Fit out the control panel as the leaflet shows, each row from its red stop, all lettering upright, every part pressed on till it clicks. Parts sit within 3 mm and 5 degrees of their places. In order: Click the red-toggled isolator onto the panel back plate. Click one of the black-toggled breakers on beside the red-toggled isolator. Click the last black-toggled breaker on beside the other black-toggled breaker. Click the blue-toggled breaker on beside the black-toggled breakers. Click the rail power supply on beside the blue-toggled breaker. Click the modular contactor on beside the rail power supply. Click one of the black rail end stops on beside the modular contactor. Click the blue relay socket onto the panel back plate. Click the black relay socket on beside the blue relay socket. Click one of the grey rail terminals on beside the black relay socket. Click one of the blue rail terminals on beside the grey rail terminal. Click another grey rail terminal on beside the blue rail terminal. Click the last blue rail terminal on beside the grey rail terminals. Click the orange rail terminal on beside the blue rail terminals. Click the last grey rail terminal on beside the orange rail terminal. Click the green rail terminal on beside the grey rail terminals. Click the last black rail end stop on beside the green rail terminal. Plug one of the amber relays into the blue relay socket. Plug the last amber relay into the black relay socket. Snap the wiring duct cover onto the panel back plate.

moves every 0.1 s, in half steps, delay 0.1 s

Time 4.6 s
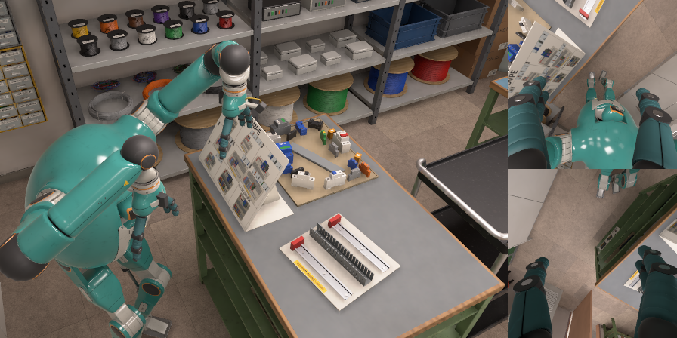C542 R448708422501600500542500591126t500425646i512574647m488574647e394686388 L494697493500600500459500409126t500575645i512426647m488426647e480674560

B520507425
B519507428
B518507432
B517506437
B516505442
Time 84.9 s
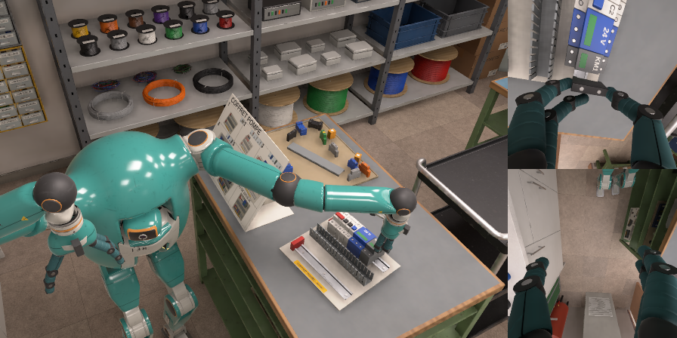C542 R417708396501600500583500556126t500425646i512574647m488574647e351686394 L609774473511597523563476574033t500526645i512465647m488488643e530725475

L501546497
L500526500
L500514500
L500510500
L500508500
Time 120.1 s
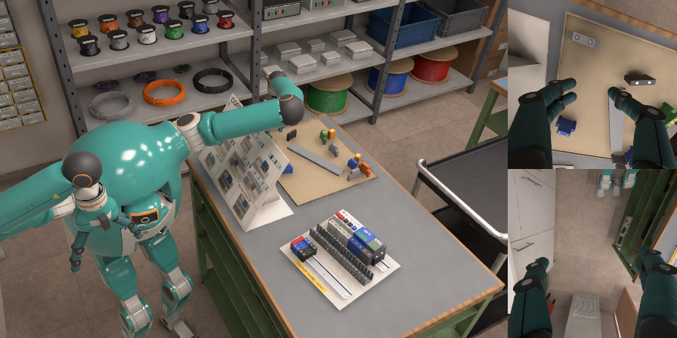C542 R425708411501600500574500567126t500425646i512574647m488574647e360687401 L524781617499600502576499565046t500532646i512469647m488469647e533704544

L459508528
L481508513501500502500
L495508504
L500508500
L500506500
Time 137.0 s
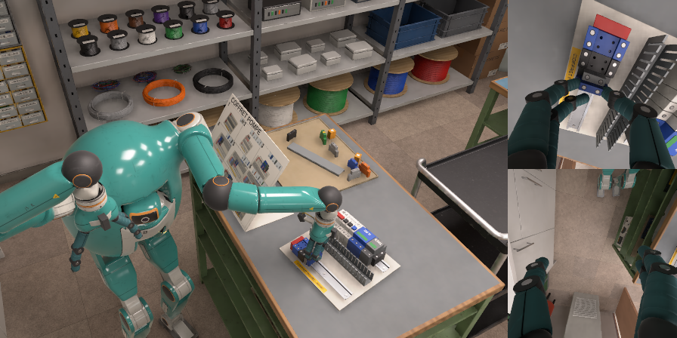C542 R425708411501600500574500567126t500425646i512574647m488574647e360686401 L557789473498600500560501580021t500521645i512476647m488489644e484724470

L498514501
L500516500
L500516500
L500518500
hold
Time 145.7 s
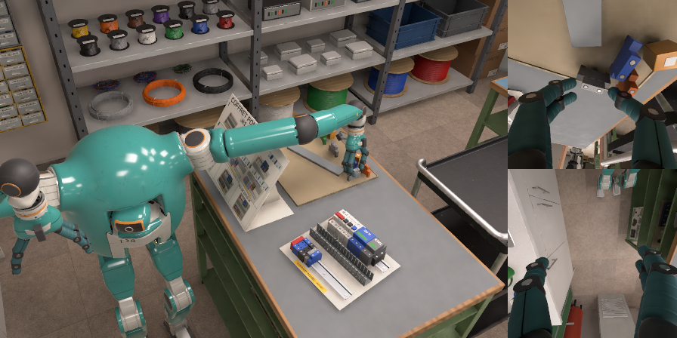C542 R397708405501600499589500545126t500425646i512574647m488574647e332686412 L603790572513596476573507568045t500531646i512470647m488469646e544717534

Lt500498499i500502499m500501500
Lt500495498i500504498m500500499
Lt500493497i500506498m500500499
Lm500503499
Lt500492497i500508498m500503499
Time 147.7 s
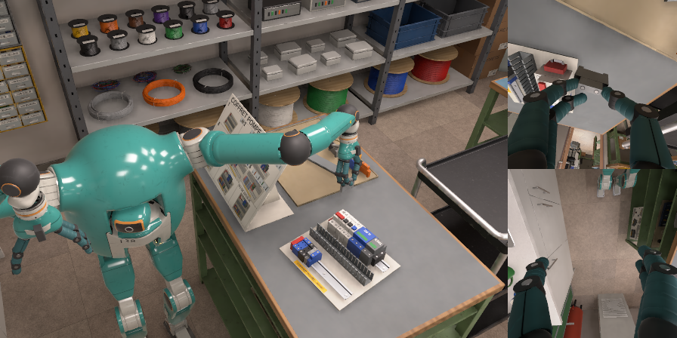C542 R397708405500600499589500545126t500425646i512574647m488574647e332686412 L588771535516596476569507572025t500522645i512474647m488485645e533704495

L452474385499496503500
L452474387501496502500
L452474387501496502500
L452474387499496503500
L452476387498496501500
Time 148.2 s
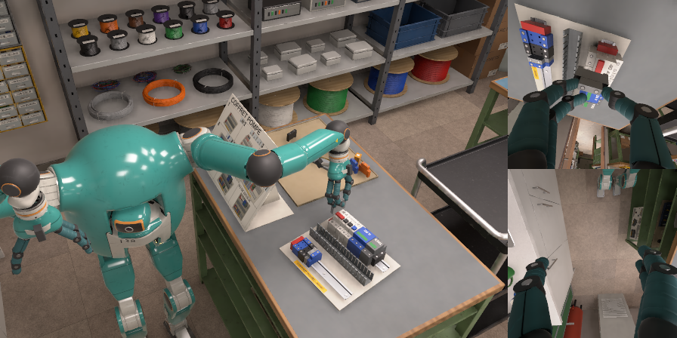C542 R397708405500600499589500545126t500425646i512574647m488574647e332686412 L575764503516596476566507575025t500522645i512474647m488485645e512700470

L452478387498496501500
L452486387499496503500
L455516395501496502500
L461548408
L476576440498498501500e462542475
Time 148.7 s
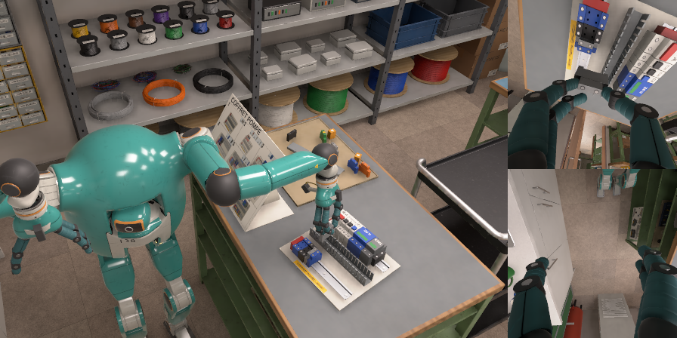C542 R397708405500600499589500545126t500425646i512574647m488574647e332686412 L563763473517596477563507577025t500522645i512474647m488485645e488703454

L488588470e486542484
L497578491
L499560498
L500536500
L498518501
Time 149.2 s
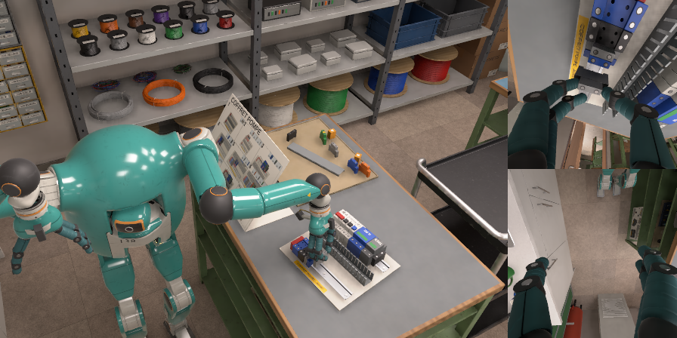C542 R397708405500600499589500545126t500425646i512574647m488574647e332686412 L561783467517596476563508578025t500522645i512474647m488485645e483714450

L500510500
L500508500
hold
hold
L500500500
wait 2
L497502505501500502500
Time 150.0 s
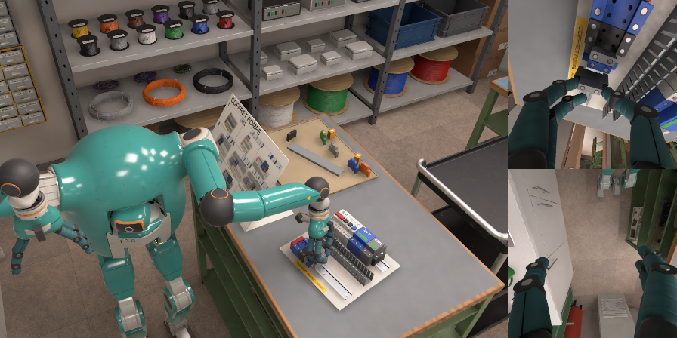C542 R397708405501600499589500545126t500425646i512574647m488574647e332686412 L560785467517596476563508577025t500522645i512474647m488485645e484716449

L496506512503502503500
L494510515503502503500
L496514514501502504500
L497514509
L497514505
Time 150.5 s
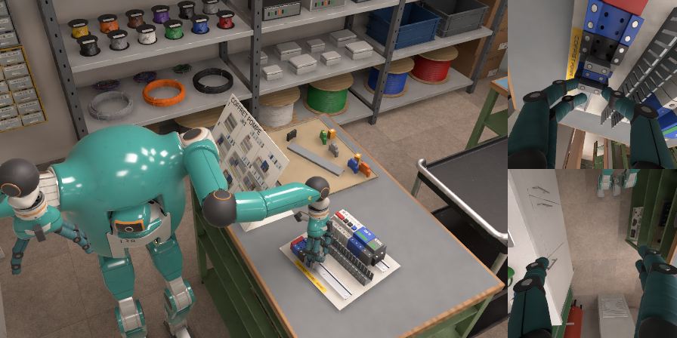C542 R397708405501600500589500545126t500425646i512574647m488574647e332686412 L559787470514596477564509577025t500522645i512474647m488485645e485717450

L499516503
L498516501
L500512500
L500516500
L500518500
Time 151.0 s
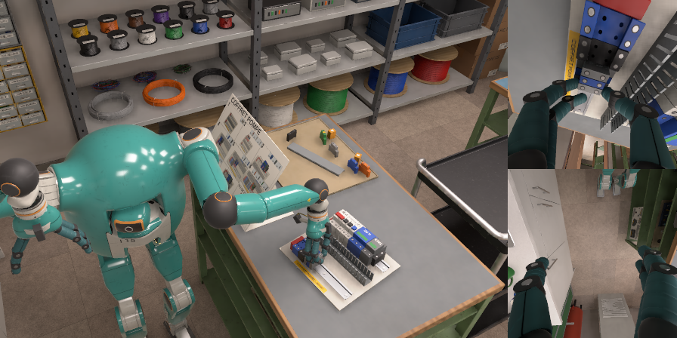C542 R397708405501600499589500545126t500425646i512574647m488574647e332686412 L559790471514596477564509577025t500522645i512474647m488485645e486719449

hold
L500516500
L500514500
L500508500
L500502500
L500496500
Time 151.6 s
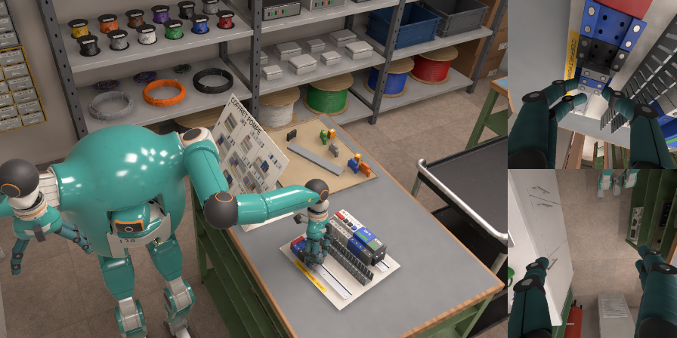C542 R397708405500600500589500545126t500425646i512574647m488574647e332687412 L559790470514596477564509577025t500522645i512474646m488485645e486719450

L500492500
hold
hold
hold
L500498500t500492498i500510498
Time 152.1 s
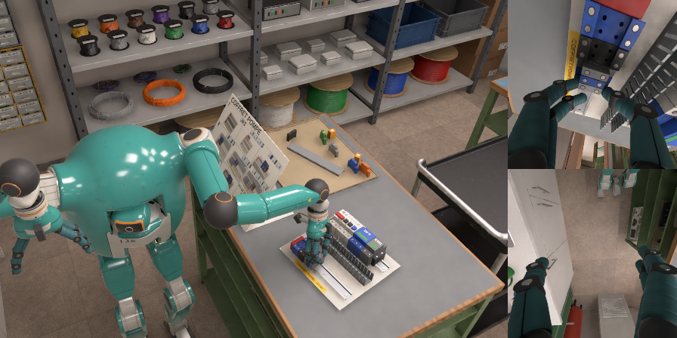C542 R397708405501600499589500545126t500425646i512574647m488574647e332686412 L559790470514596477564509577025t500522645i512474647m488485645e486719449

Lt500497499i500503499
Lt500503501i500499500m500499500
L500496500t500505500i500498499m500498500
L500488500t500505500i500497499m500496500
L501478504500502500500t500501500i500501500m500499500
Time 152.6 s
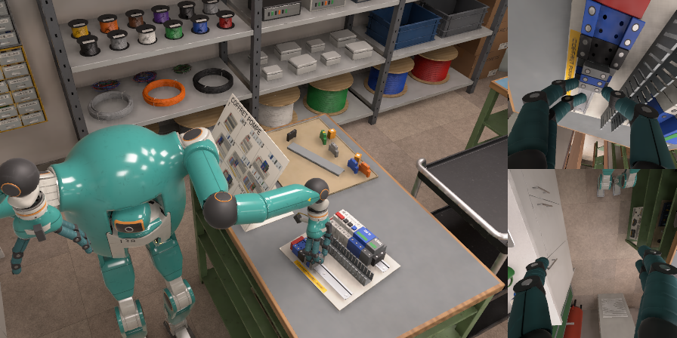C542 R397708405501600499589500545126t500425646i512574647m488574647e332686412 L559789470514596477564509577028t500523645i512472647m488484645e486718449

L508454518503508501500t500504500i500496500m500496500
L516434541506518504500t500507500i500495500m500489501e534456520
L531442574511534507500i500497500m500488502e566458533
L542464602517546507500t500505500e590478544
L548488615519552506500m500495501e593498547
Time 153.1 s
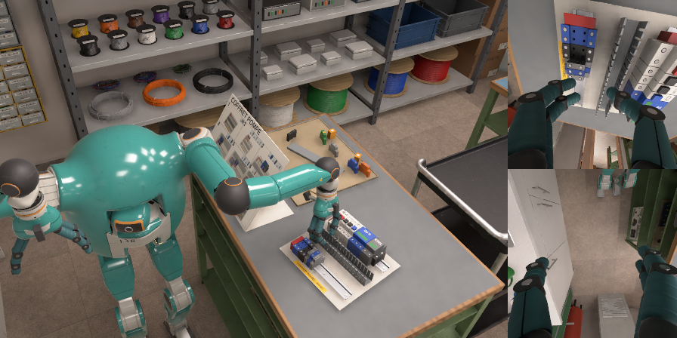C542 R397708405501600500589500545126t500425646i512574647m488574647e332686412 L564776483507598481577507564043t500530645i512468647m488473646e493710454

L550498618518554504500m500497500e591506552
L548502619520554502500e581510553
L545502618519554500500
L547502617520554496500
L548504619519552494500
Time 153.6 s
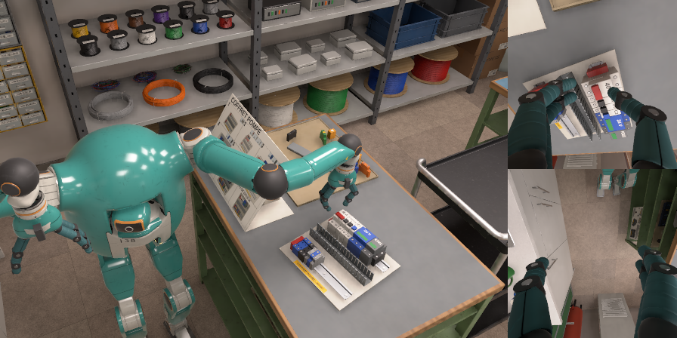C542 R397708405501600499589500545126t500425646i512574647m488574647e332686412 L576775516498600498598503519046t500532645i512469647m488469646e517711469

L546502620519554494500
L546504620518554492500
L545504618518554490500
L545504618517554488500
L543502618516554486500
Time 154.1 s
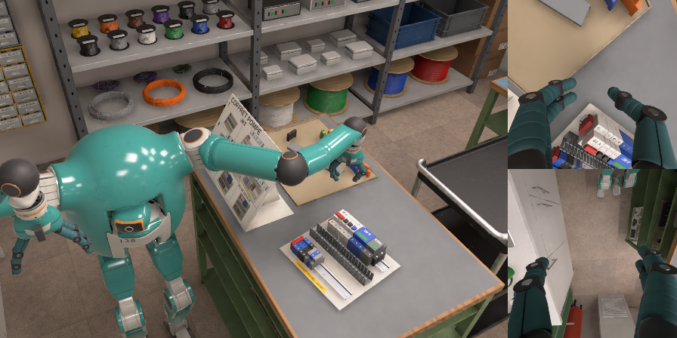C542 R397708405501600500589500545126t500425646i512574647m488574647e332686412 L589776549507599514595498469046t500532645i512469647m488469646e531714485

L543504618514552485500
L541508611511550484500
L537514599510544484500
L529520575506534487500
L518526549504524492500
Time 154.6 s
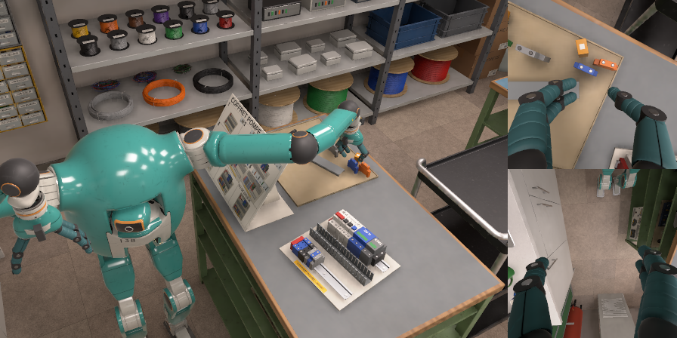C542 R397708405501600499589500545126t500425646i512574647m488574647e332686412 L599778579526595517571493430046t500532645i512469647m488469646e540713506

L510522524503512495500
L505514509
L502510499
L500508500
L500506500
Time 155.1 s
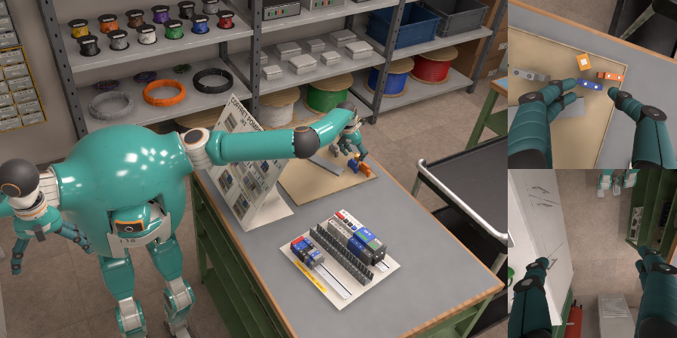C542 R397708405501600500589500545126t500425646i512574647m488574647e332686412 L601782584530594516565493424046t500532645i512469647m488469646e542714514

L500504500500502500500
hold
hold
L499506498
L500516500500498500500
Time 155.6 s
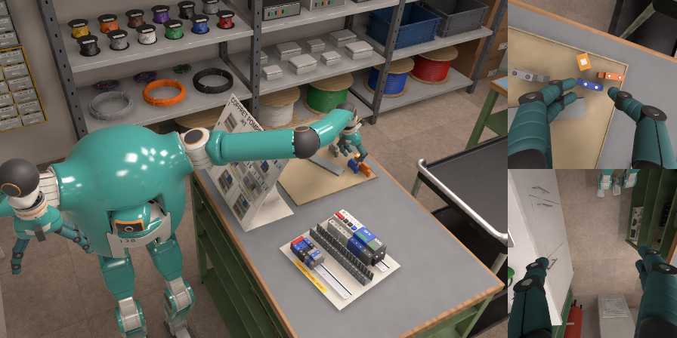C542 R397708405501600499589500545126t500425646i512574647m488574647e332686412 L601783584530594516564492424046t500532645i512469647m488469646e542714514

L500524500
L500530500
L498528501
L498522501t500496500i500505499m500504500
L500514500t500489500i500513499m500512500
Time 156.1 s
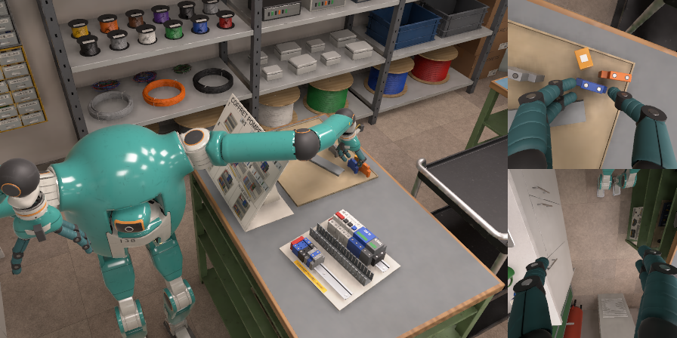C542 R397708405501600499589500545126t500425646i512574647m488574647e332686412 L601790584530594517565493424046t500532645i512469647m488469646e543716514

L500508500t500489500
Lt500499500i500501500m500501500
Lt500498499i500500499m500500499
Lt500494498i500503499m500501499
Lt500493498i500504499
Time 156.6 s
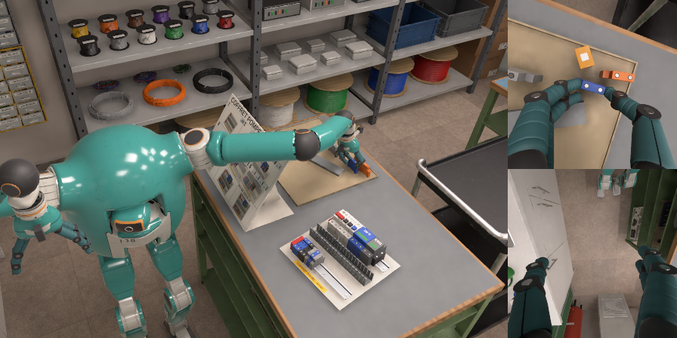C542 R397708405501600500589500545126t500425646i512574647m488574647e332686412 L601791584530594517565493424031t500525645i512476646m488477646e543717514

Lt500496499i500503500m500502500
Lt500495499i500506499m500503500
Lt500495499i500507499
Lt500494499m500503500
L502500499i500508498m500503499
L501490497t500493498i500509498
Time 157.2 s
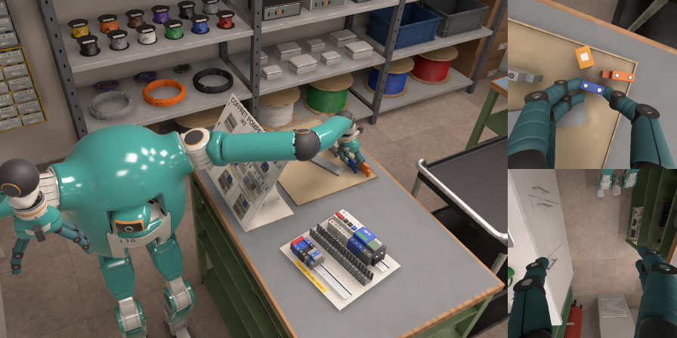C542 R397708405501600500589500545126t500425646i512574647m488574647e332686412 L601791584530594517565493424026t500522645i512477646m488481646e543717514

L497478492500498500500t500492498m500502499
L488462464500484500500i500510498m500502500
L477450430500470500500m500502500
L469452399500460500500t500492498i500512497m500502500
L462460384500452500500t500491497i500513496m500502499
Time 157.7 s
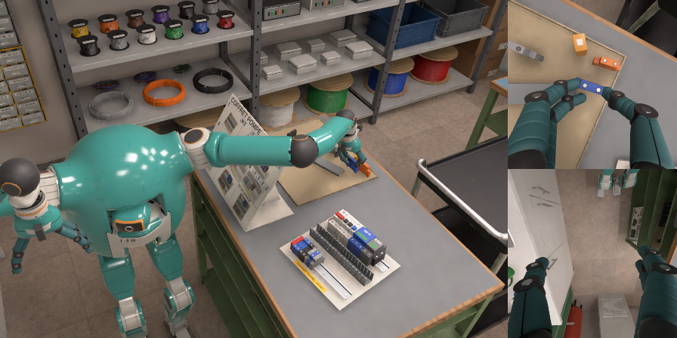C542 R397708405500600499589500545126t500425646i512574647m488574647e332686412 L598782573528594521576492435024t500521645i512476647m488484645e540714504

L460468378500448500500i500514496m500502499
L461472374501446502500
L461472374501446502500
L459472377501446502500
L459474377499446503500
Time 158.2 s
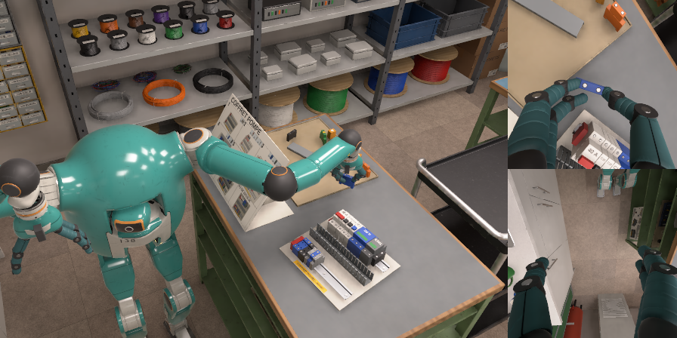C542 R397708405500600499589500545126t500425646i512574647m488574647e332686412 L587774540516593532597491478023t500521645i512476647m488486644e524717473

L461474376498446501500
L461472376498446501500
L459472377499446503500
L459472377501446502500
L459474377501446502500
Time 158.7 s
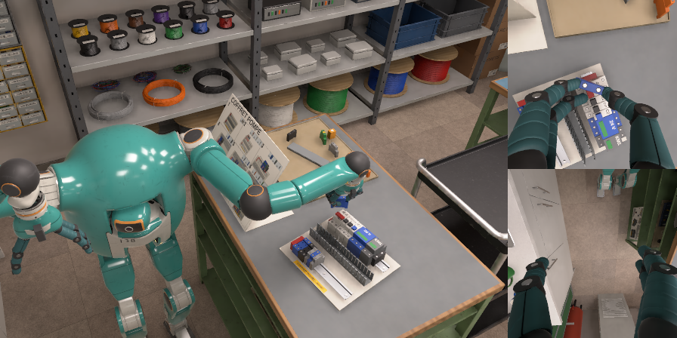C542 R397708405500600499589500545126t500425646i512574647m488574647e332686412 L578767509501594535597490523023t500521645i512476647m488486644e508721460

L461474376499446503500
L461480376499446503500e482468496
L461504380499448503500e482458497
L464532390498452501500e487472498
L474568422498466501500e494508496
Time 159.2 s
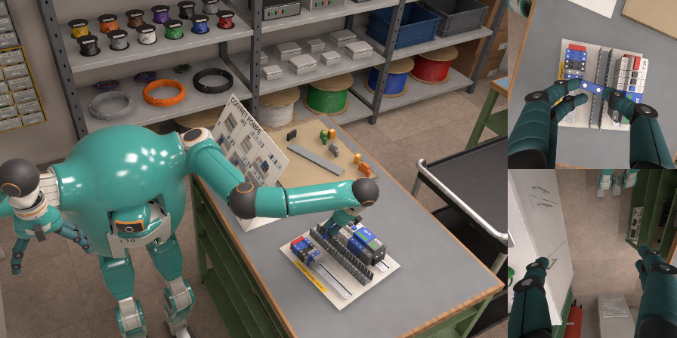C542 R397708405500600500589500545126t500425646i512574647m488574647e332686412 L566763473483594531571490570023t500521645i512476647m488486644e502716456

L488592458498480501500e497536492
L495590485
L498568494
L499536498
L501522502
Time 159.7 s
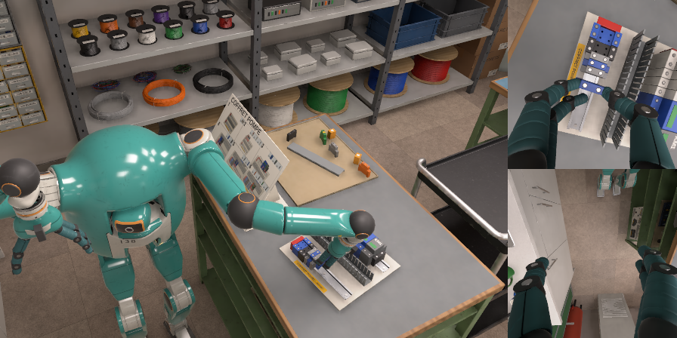C542 R397708405501600499589500545126t500425646i512574647m488574647e332687412 L563782464479594528561490579023t500521645i512476647m488486644e501724454

L501512502
L502510499
hold
hold
hold
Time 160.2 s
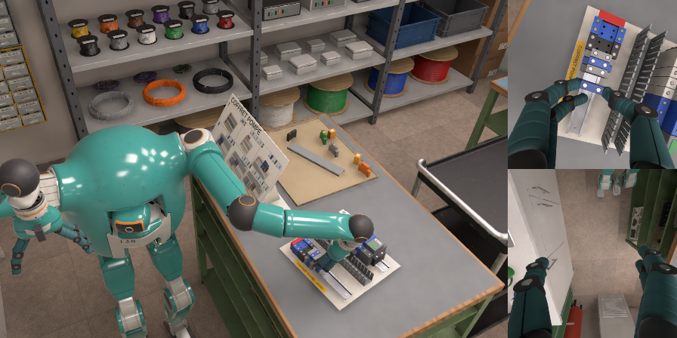C542 R397708405501600499589500545126t500425646i512574647m488574647e332687412 L563786464479594528561490579023t500521645i512476647m488486644e501726454

L497502505500498500500
L495506510
L493510511500498500500
L493510511
L494512508
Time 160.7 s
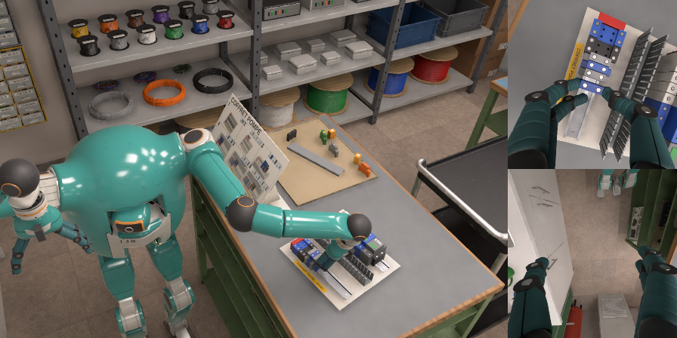C542 R397708405500600500589500545126t500425646i512574647m488574647e332687412 L562788466479594527560491580023t500521645i512476647m488486644e500726454

L497514503
L500516500
L500516500
L500514500
L498516501
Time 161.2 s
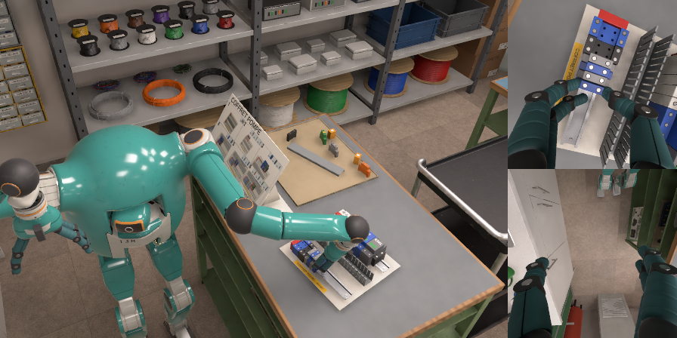C542 R397708405501600499589500545126t500425646i512574647m488574647e332687412 L562790467479594527560490579023t500521645i512476647m488486644e499728453

L500518500
L501518502
Lt500489496i500511498
hold
L500510500
L500504500
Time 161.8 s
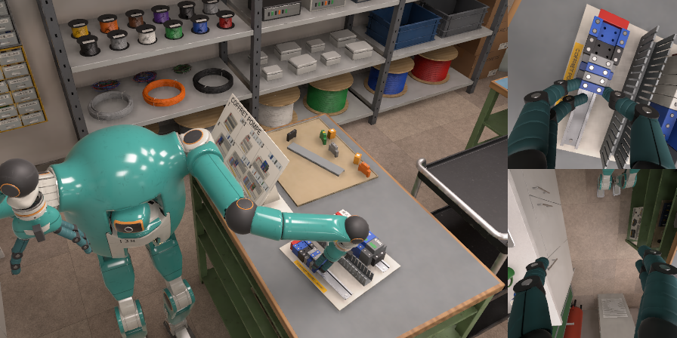C542 R397708405501600500589500545126t500425646i512574647m488574647e332687412 L561791467479594527560491579023t500522645i512477646m488486644e500728454

L502498499
L502494499499500498500
hold
hold
hold
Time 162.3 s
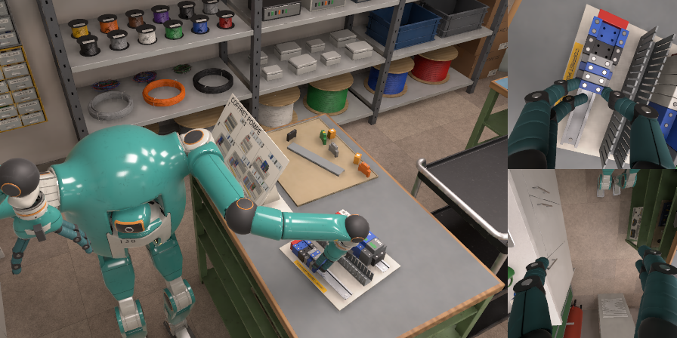C542 R397708405501600499589500545126t500425646i512574647m488574647e332687412 L562790467479594527560491579023t500521645i512476647m488486644e499728453

L499498498t500493498i500510497
L500500500t500498499i500503499
Lt500501500i500499500m500499500
L500496500t500502500i500498500m500498500
L500488500t500503500i500497500m500496500
L501476504t500499500i500500499m500499500
L509450520500508500500t500504500i500496500m500494501
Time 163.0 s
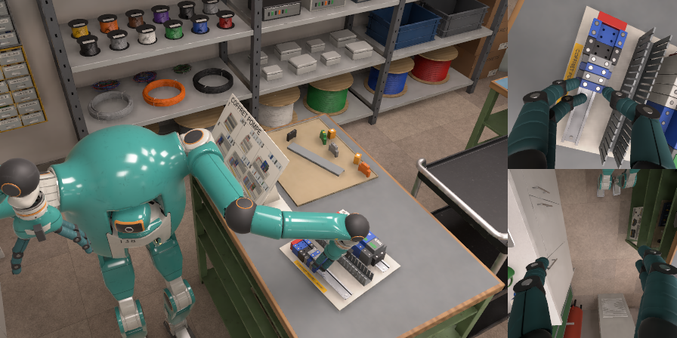C542 R397708405501600499589500545126t500425646i512574647m488574647e332687412 L562788467479594527560491579028t500524645i512473647m488484644e499727453

L518430542500518500500t500507500i500495500m500488502
L533440573500532500500t500508500m500487502e515460514
L546464603502544499500i500498500e527470518
L555482617502550499500m500495501
L556494618502552499500t500502501m500497501
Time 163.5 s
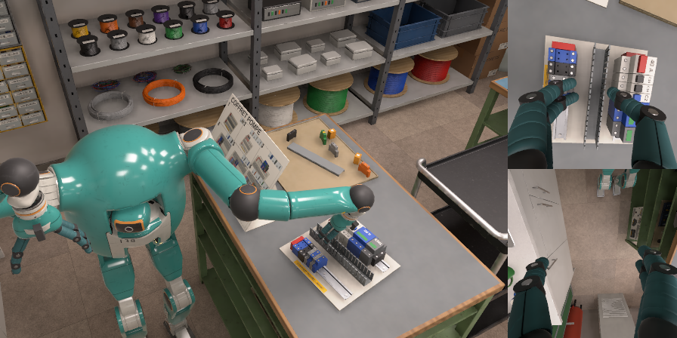C542 R397708405501600499589500545126t500425646i512574647m488574647e332686412 L570775486487594532579491560044t500531645i512469647m488472646e502718456

L554496619500552500500
L554498619500552500500
L555498621502552499500
L556498618502552499500
L556498618501552497500e551466559
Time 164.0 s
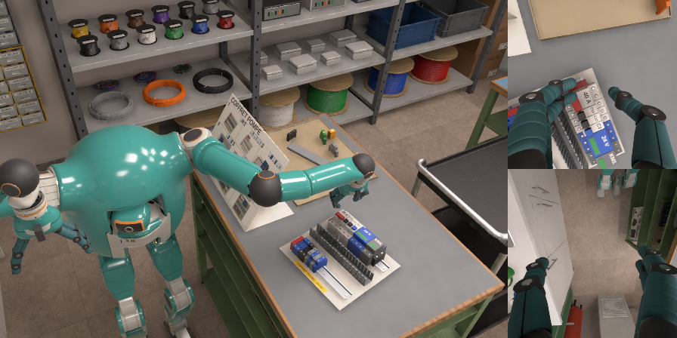C542 R397708405501600500589500545126t500425646i512574647m488574647e332686412 L585774519502594535598492516046t500532646i512469647m488470647e514714465

L554498619501552497500
L555496621501552497500
L557498620500554500500
L557498620500554500500
L556500618501552497500
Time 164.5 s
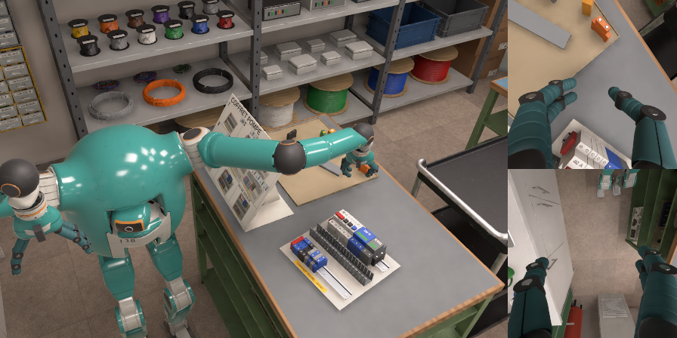C542 R397708405501600500589500545126t500425646i512574647m488574647e332686412 L600773552517594530594493468046t500532646i512469647m488470647e530705487

L552510611501548497500
L545522597499542498500
L534532571499532498500
L522538541499520498500
L512530517
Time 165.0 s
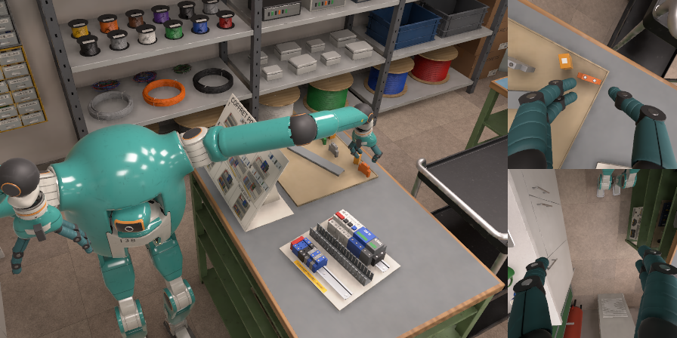C542 R397708405501600499589500545126t500425646i512574647m488574647e332686412 L611779577527594521576493435046t500532646i512469647m488470647e540704516

L503518503
L500512500
L500508500
L500504500500502500500
hold
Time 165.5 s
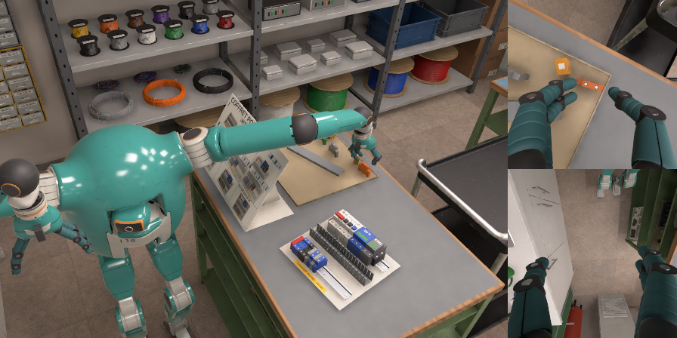C542 R397708405501600499589500545126t500425646i512574647m488574647e332686412 L612783579528594520575492434046t500532646i512469647m488470647e541707520

L500502500500500500500
L500500500
L500502500
L499508498
L499516498
L500524500
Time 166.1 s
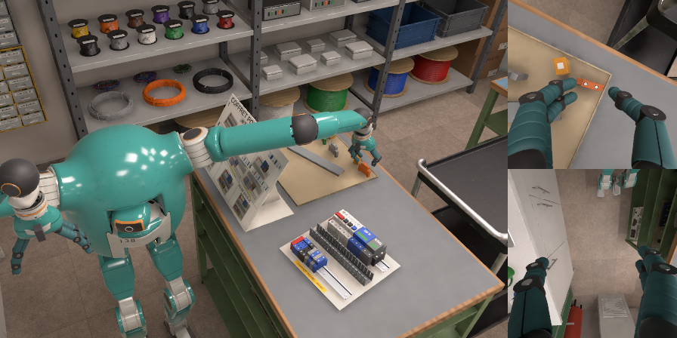C542 R397708405501600499589500545126t500425646i512574647m488574647e332686412 L612784578528594520574492433046t500532646i512469647m488470647e541707520

L501528502
L500528500
L500522500t500495500i500505500m500505500
L500514500t500487500i500513500m500512500
L500508500t500493500i500506500m500505500
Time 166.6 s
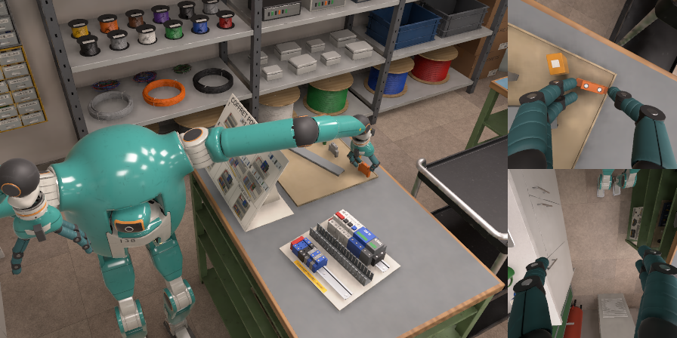C542 R397708405501600499589500545126t500425646i512574647m488574647e332686412 L612791579528594520574492433042t500530646i512471647m488471647e542710521

Lt500495499i500505499m500504499
L500502500t500494497i500507497m500503498
Lt500493497m500504498
Lt500490497i500510497m500506499
Li500512497m500505499
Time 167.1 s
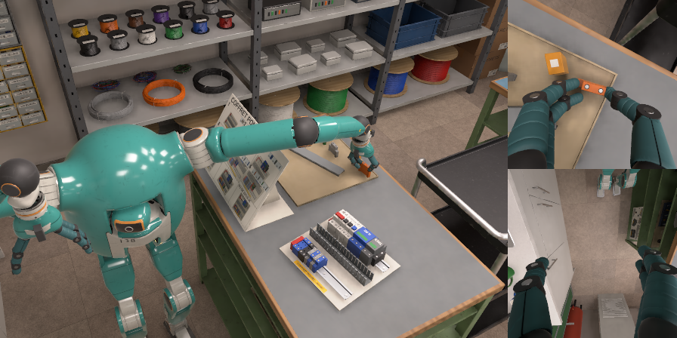C542 R397708405501600500589500545126t500425646i512574647m488574647e332686412 L612792579528594520574492433031t500524645i512473647m488480645e542710522

Lt500489497m500505499
Lt500489497i500513497
hold
L500500500
L500492500
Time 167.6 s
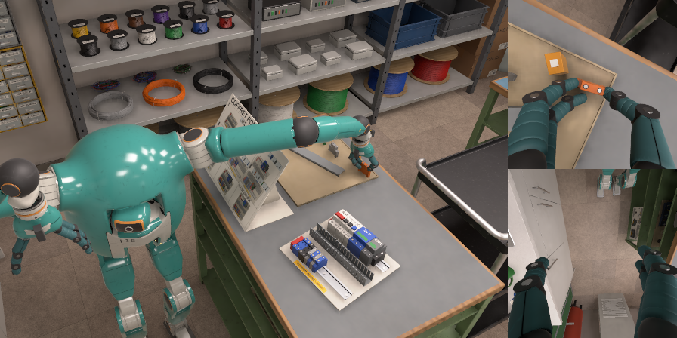C542 R397708405501600500589500545126t500425646i512574647m488574647e332686412 L612791579528594520574492433028t500523645i512472648m488485644e542710521

L499478496500498500500
L491456478500492500500
L481440454500482500500
L471442423500470500500
L461454401500460500500
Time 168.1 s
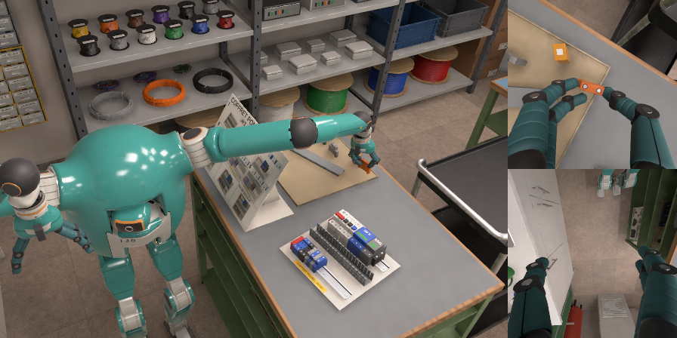C542 R397708405500600499589500545126t500425646i512574647m488574647e332686412 L609781572526594523580492441027t500522645i512472648m488485644e540705514

L455466389501456502500
L454474385501454502500
L454478387501454502500
L452478387499454503500
L452478385499454503500
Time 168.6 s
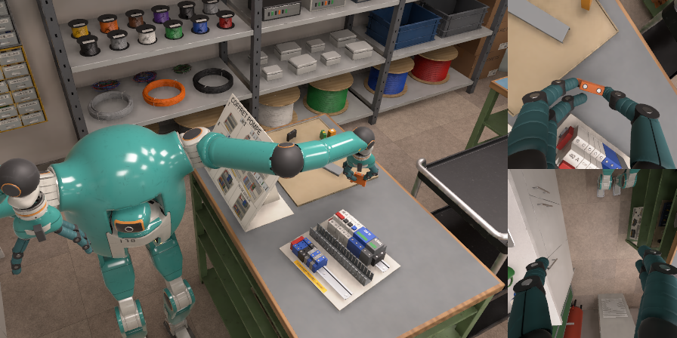C542 R397708405500600499589500545126t500425646i512574647m488574647e332686412 L597773541516594532597491478027t500522645i512472648m488485644e528705484

L454478385499454503500
L454478385499454503500
L454478387501454502500
L454478387501454502500
L452478387499454503500
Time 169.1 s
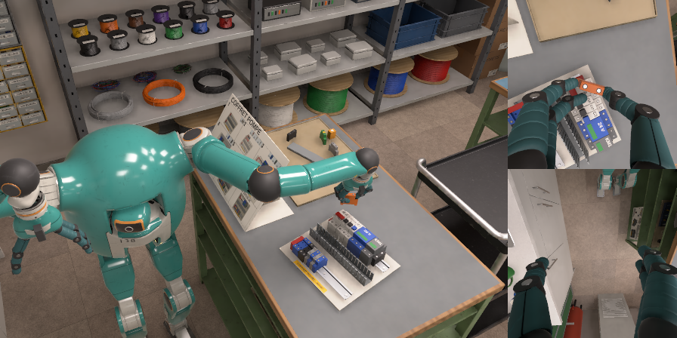C542 R397708405500600499589500545126t500425646i512574647m488574647e332686412 L584766510501594535597491521027t500522645i512472648m488485644e514711466

L452478387499454503500
L454478387499454503500
L454482387499454503500
L454492387498454501500
L457520396498458501500
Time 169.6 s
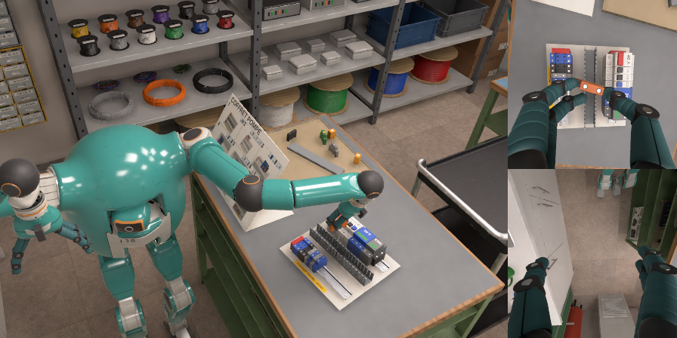C542 R397708405500600499589500545126t500425646i512574647m488574647e332686412 L572761479487594532579491560027t500522645i512472648m488485644e505713459

L462552409497464503500
L476580440497476503500e494536489
L490590470498486501500e497540491
L497578491
L499558498
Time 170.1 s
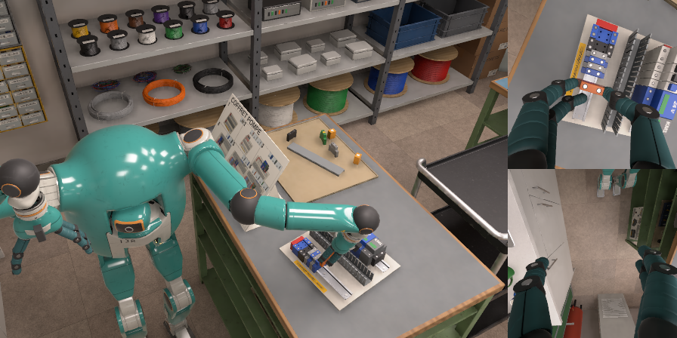C542 R397708405500600500589500545126t500425646i512574647m488574647e332686412 L565778461479594527563492577027t500522645i512472648m488485644e502721456

L500536500
L500518500
L500510500
L500510500
hold
